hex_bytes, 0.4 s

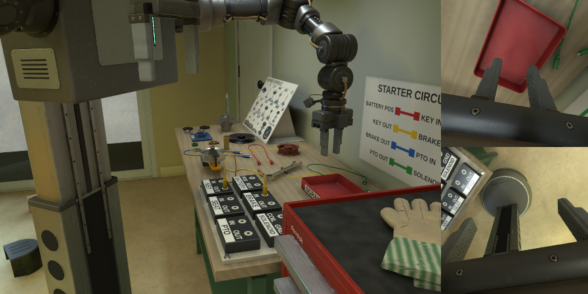R -73 34 519, 0 100 0, -43 0 -91, 110. L 310 310 950, 0 100 -1, 91 1 42, 34. Base. Camera 454, -1 29 96, 100 3 0

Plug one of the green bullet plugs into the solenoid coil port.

800800800800800800000720BA8A357D5502754AFD800800800
